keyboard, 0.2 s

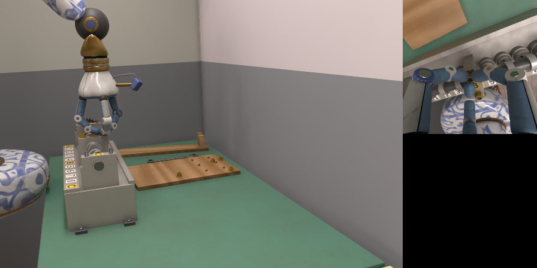R -243 205 955, 0 100 0, -54 0 -84, 8, tips 0 -12 132, 10 6 132, -10 5 133. Base. Camera 353, -1 22 98, 100 4 0

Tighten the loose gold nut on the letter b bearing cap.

> e21 x8 thumb 0 -1 1 index 2 1 2 middle -1 2 1
